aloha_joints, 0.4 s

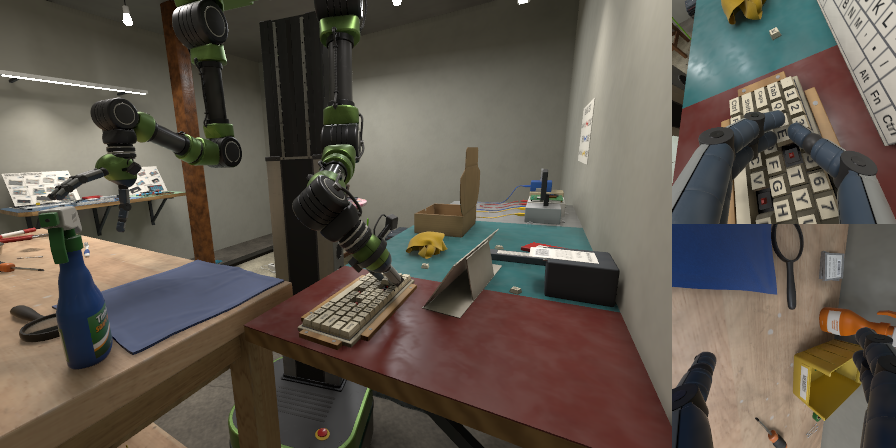R joints 6 -10 121 0 -112 0, 473 -262 195, 64 -7 -77, 76 -8 64, 126, tips 0 -75 146, 12 74 147, -12 74 147. L joints 11 3 75 -42 -88 -150, 332 386 43, -73 16 -67, 49 80 -34, 5, tips 0 12 145, 12 -8 146, -12 -13 147. Torso joints 816. Base. Camera 978 506 296, -92 -33 -21, -33 94 -4
[0.190, 0.053, 1.307, -0.739, -1.530, -2.624, 0.04, 0.000, 0.012, 0.145, 0.012, -0.008, 0.146, -0.012, -0.013, 0.147, 0.106, -0.174, 2.120, 0.001, -1.950, 0.004, 1.00, 0.000, -0.075, 0.146, 0.012, 0.074, 0.147, -0.012, 0.074, 0.147, 0.816, 0.000, 0.000, 0.000]

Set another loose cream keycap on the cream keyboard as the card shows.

[0.189, 0.054, 1.299, -0.739, -1.523, -2.618, 0.04, 0.000, 0.012, 0.145, 0.012, -0.008, 0.146, -0.012, -0.013, 0.147, 0.106, -0.174, 2.120, 0.001, -1.950, 0.004, 1.00, 0.000, -0.075, 0.146, 0.012, 0.074, 0.147, -0.012, 0.074, 0.147, 0.816, 0.000, 0.000, 0.000]
